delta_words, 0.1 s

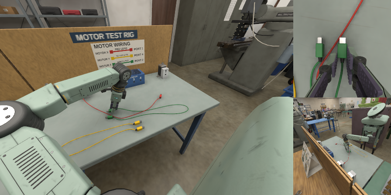R -200 426 430, -34 94 -4, -12 -1 99, 17. Base. Camera 1340, 0 62 78, 100 0 0

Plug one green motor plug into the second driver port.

R left 1 up 35 tipaway 0 close 17 B500500500
